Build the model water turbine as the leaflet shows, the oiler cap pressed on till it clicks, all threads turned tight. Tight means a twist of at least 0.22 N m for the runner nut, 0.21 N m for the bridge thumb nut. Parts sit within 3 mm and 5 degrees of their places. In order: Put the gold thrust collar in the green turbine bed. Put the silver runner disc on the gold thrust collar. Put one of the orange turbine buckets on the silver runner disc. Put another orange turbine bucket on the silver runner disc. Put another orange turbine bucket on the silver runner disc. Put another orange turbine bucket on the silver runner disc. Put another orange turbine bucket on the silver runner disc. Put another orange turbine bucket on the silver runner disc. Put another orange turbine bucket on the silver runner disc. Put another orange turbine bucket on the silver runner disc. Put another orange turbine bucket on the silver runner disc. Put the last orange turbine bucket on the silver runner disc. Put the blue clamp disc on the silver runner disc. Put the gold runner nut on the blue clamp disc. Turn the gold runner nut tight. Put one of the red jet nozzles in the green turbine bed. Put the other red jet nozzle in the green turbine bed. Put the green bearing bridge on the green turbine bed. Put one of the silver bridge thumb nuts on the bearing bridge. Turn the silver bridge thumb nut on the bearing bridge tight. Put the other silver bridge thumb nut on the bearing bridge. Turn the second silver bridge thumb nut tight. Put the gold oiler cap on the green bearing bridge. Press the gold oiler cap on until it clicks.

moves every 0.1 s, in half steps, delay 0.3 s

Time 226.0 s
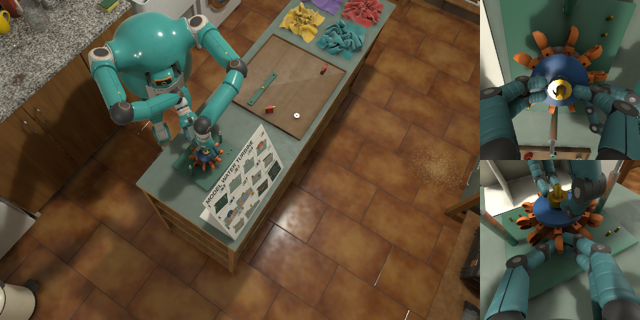C565 R460869439542558430414500449006t500487646i512510647m488510646e391797433 L471862422500600499407500536035t500527629i512475631m488474631e505797488

L500498500500398500500
L500498500500398500500e496486499
L500500500500396500500
L500500500500398500500
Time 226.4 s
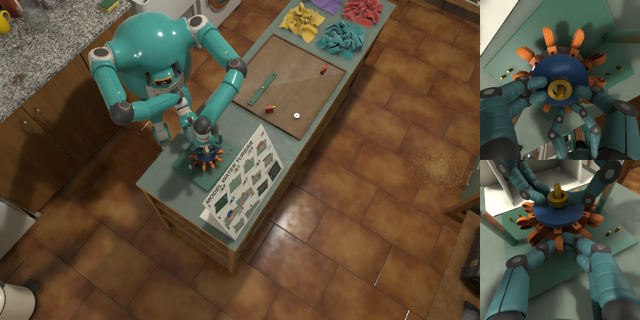C565 R460869439542558430414500449006t500487646i512510647m488510646e391797433 L471862422500600500408500460035t500527629i512475631m488475631e505796488

L500500500500398500500
L500500500500398500500
L500500500500398500500
L500500500500396500500
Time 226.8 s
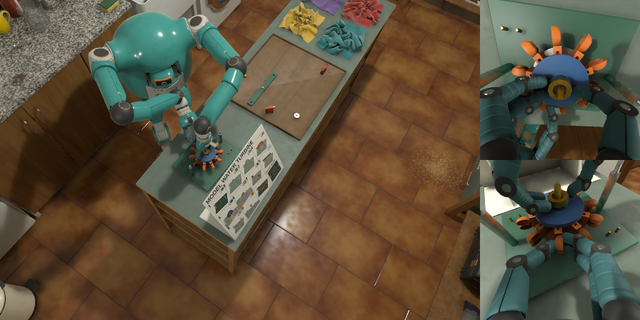C565 R460869438542558430414500449006t500487646i512510647m488510646e391797433 L471862422500600499463499407035t500527629i512475631m488475631e504794488

L500500500500396500500
L500500500500398500500e494484500
L500500500500398500500
L498500499500398500500
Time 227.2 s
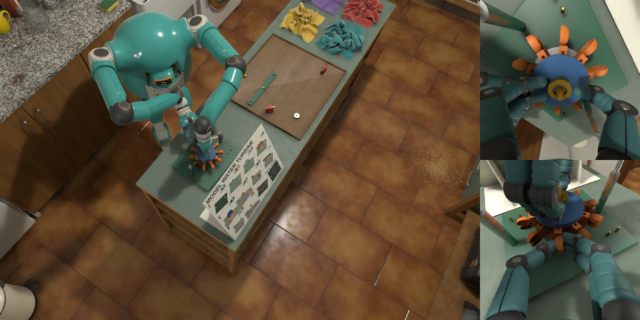C565 R460869438542558430414500449006t500487646i512510647m488510646e391797433 L471862422500600499540499408035t500527629i512475631m488475631e503792489

L500500500500398500500
L500500500499398502500
L500500500499398502500
L500500500502398501500
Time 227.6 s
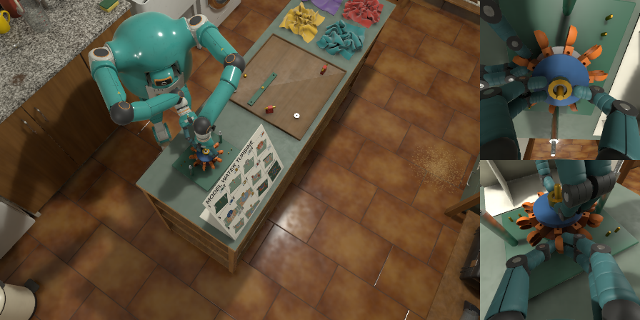C565 R460869438542558430414500449005t500487646i512510647m488510646e391797433 L470862422500600499596500472035t500527629i512475631m488475631e502789488

Ri500488495 L500500500502400501500
L500500500500418500500e490482499
L500500500500442500500
L499498502500470500500
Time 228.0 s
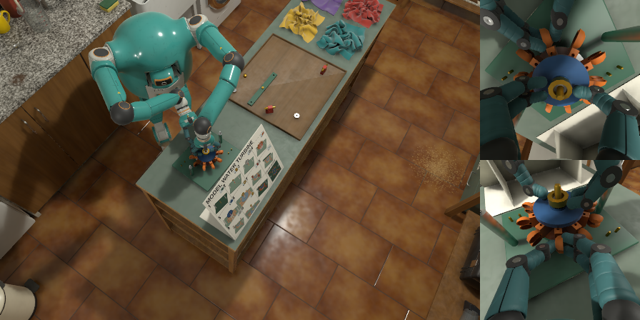C565 R460869438542558430414500449005t500487646i512510647m488510646e391797433 L470862422499600500589501545035t500527629i512475631m488475631e501787488

L500500500500490500500
hold
hold
Lt500496500i500504500m500505500
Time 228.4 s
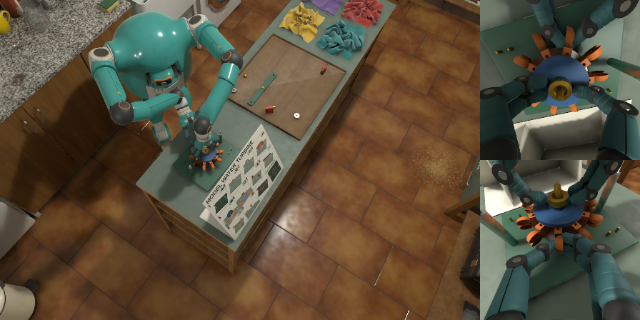C565 R460869439542558430414500449005t500487646i512510647m488510646e391797433 L470862422500600499579501561035t500527629i512475631m488475631e500784488

L502498501500502500500t500495500i500505500
L502498501500504500500i500505500m500505500
L500498500500506500500t500502500i500505500m500505500
L500500500500506500500i500505500m500501500
L500500500500506500500i500505500
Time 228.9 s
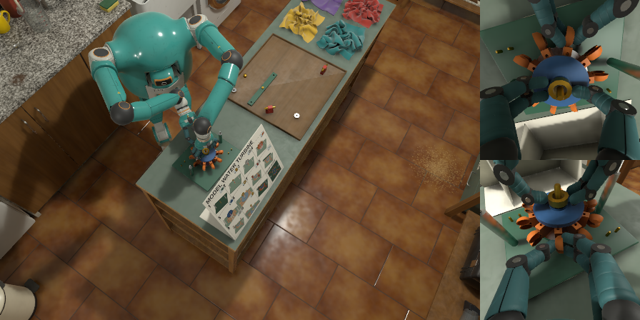C565 R460869438542558430414500449005t500487646i512510647m488510646e391797433 L471862422500600500580500561028t500524630i512478631m488478631e500784489

L500500500500508500500t500496498i500502498m500503498
L502500501500514500500t500490496i500506496m500508496
L502500501500528500500
L500498500500546500500t500490496i500508496m500508496
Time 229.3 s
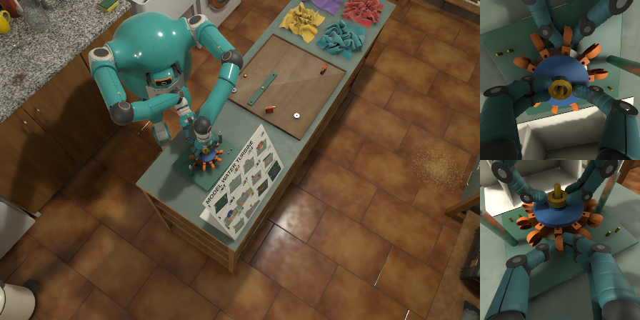C565 R460869438542558430414500449005t500487646i512510647m488510646e391797433 L470862422500600500582501557028t500526630i512482631m488480631e500785488

L500498500500572500500t500489495i500510495m500510495
L500500500500592500500m500511495
L500500500498602499500t500487495i500512495m500512495
L500498500498602499500t500486494i500513494m500513494
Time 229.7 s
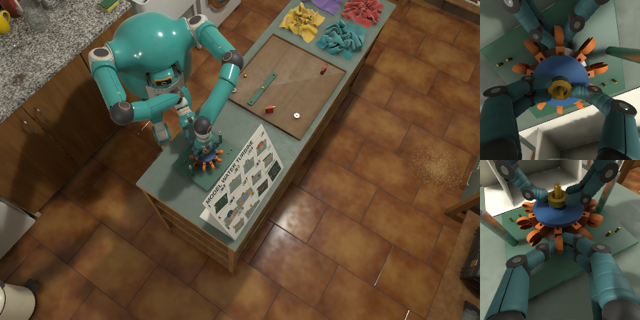C565 R460869438542558430414500449005t500487646i512510647m488510646e391797433 L471862422500600500595500532025t500523629i512481631m488481630e501786488

L500500500500602500500t500487494i500512494
L500500500500604500500t500485492i500514493m500514493
L500500500501604498500t500483491i500515492m500516492
L500500500501602498500i500516492
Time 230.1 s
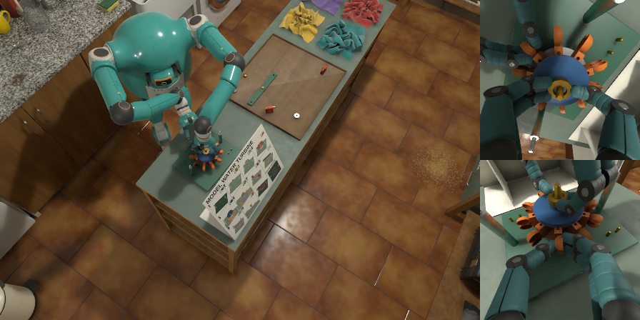C565 R460869438542558430414500449005t500487646i512510647m488510646e391797433 L471862422500600499591500458024t500523629i512482631m488481631e503789489

L500500500500602500500
L500500500500604500500
L500500500500604500500e502504501
L498500499500602500500
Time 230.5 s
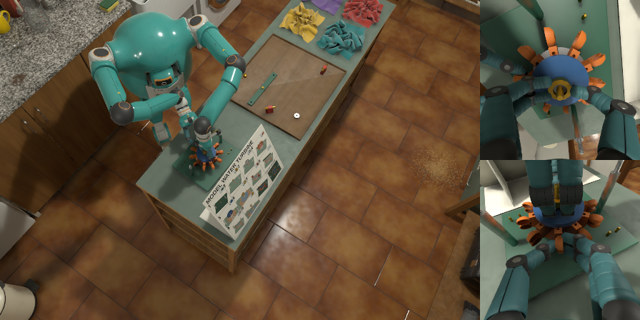C565 R460869438542558430414500449005t500487646i512510647m488510646e391797433 L471862422500600500535500406024t500523629i512482631m488481631e504792488

L500500500500602500500
L500500500500604500500
L500500500500604500500
L499500502500604500500t500484491i500514492m500515492
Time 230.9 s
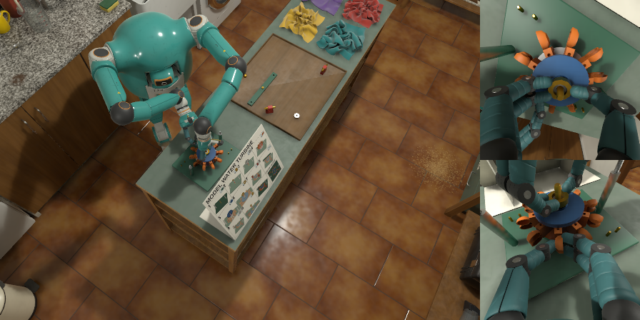C565 R460869439542558430414500449005t500487646i512510647m488510646e391798433 L471862422500600500459500409024t500523629i512482631m488481631e504794488

L499500502500602500500t500483490i500516491m500516491
L499500502500602500500
L499500502500602500500e502502501
L499500502500602500500
